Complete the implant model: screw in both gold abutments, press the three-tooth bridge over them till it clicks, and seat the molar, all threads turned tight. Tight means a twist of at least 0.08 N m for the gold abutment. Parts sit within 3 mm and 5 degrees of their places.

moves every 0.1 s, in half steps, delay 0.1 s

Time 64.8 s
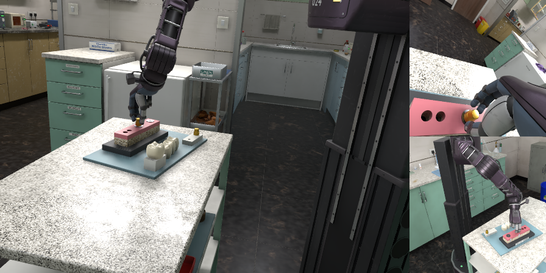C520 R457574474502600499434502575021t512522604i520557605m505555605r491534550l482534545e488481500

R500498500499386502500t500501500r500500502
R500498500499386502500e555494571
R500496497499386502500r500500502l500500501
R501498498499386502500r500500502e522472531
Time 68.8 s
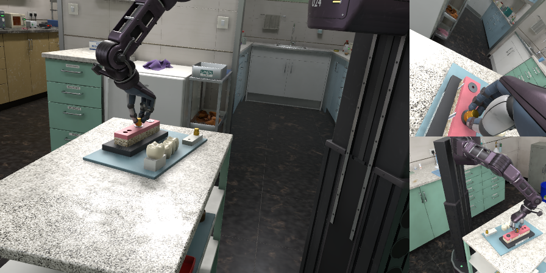C520 R457574474499600498575502566008t512529604i520549605m505550605r492533553l483533547e482484480

R506500499502618501500r500500498l500500498e508522509
R504498498502620501500
R504498498499620502500t503515495i499493498m500493497r500500498l500500498
R503500500499620502500
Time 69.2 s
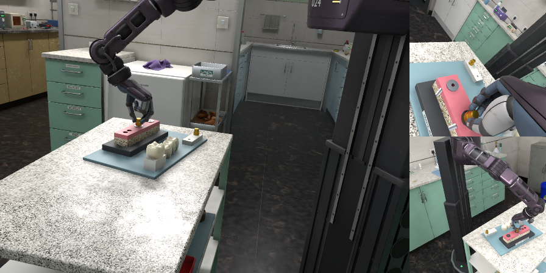C520 R457574474498600500600502499008t512528604i520548605m505549605r492533551l482533545e483488482

R503500500500620500500
R503500500500618500500r500501498l500501499e537486595
R503500500500618500500
R503500500500620500500
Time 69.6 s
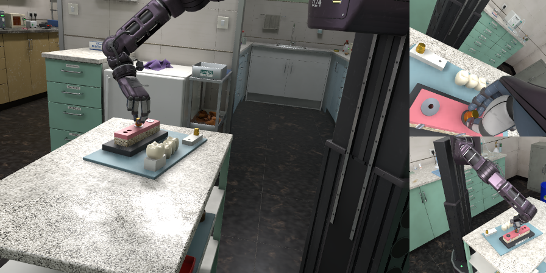C520 R457574474499600502557502418008t512528604i520548605m505549605r492534548l482534544e490485503

R503500500502620501500
R504500498502618501500
R504500498500620503500
R502500497499618502500
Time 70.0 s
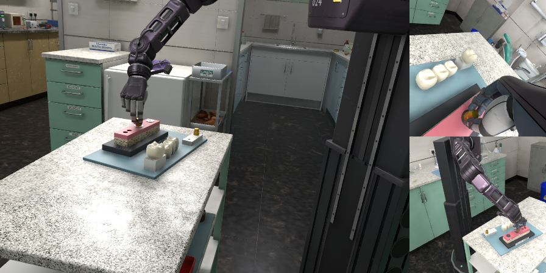C520 R457574474501600502475503403008t512528604i520548605m505550605r492534548l482534543e498479517

R502498497499618502500e501472508
R501498496499620502500e504496505
R502500497501618498500e512530507
R502500497501620498500t504515495r500501499l500501499
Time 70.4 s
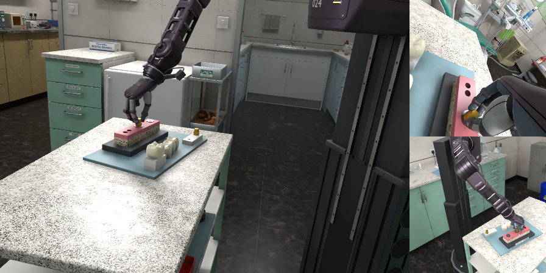C520 R457574474501600500411501455008t512528604i520548605m505549605r492534548l482534543e500478519

R503500500501618498500
R502500497501618498500
R502500497501618498500e466532445
R502500497500618500500i498493497r499501500e464526438
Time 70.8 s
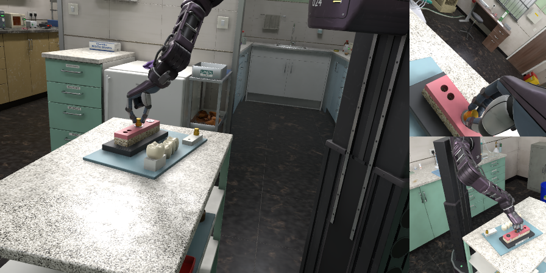C520 R457574474502600499407503538008t513528604i520548605m505549605r492535547l482535543e496486512

R502500497502618501500e456510425
R502500497503616500500e452492417
R502500497501606498500e455482419
R502500497500588500500e468482436
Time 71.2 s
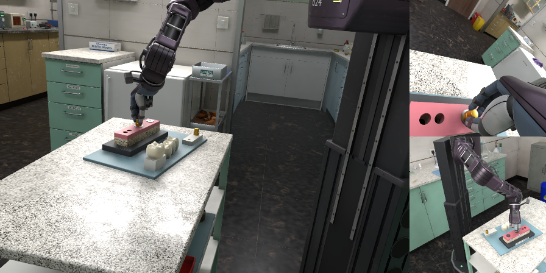C520 R457574474501600498465502594008t514528604i520549605m505549605r491536547l482535543e487485496

R501498498500552500500t501515494
hold
hold
hold
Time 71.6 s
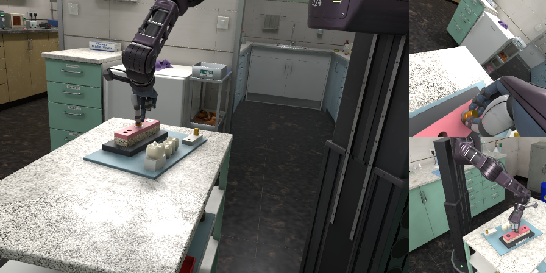C520 R457574474501600498496502600008t513528604i520549605m505549605r491536547l482535543e485484492

Rt501508498i499496499m500497499
R501498498502494501500t500500501i500499500m500499500e498490499
R501500498500468500500t500498500i500502500m500502500e498486503
R501502498500438500500t500496500i500504500m500505500
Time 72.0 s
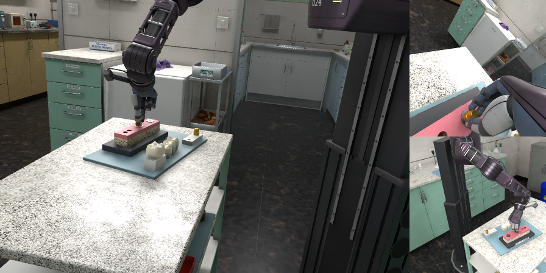C520 R457574474501600498487502599010t513527605i520550606m505549605r491536547l482535543e485483492

R501502498500412500500i500504500
R504500498499396502500i500503500e525494561
R504500498497388500500i500503500m500502500r500499502l500500501e542506584
R504500498500384500500r500498505l500498504e557516595
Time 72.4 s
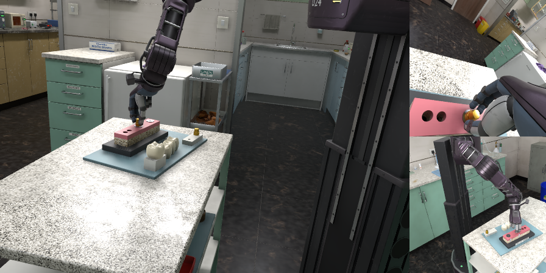C520 R457575474502600498434502575017t513524605i520553605m505554605r491536547l482535543e487481498

R503498500500386500500r500500504l500499503e563512592
R500496500499388502500t499500500r500500502l501499505
R500498500499386502500r500500502e549492562
R501498498499386502500l501499503
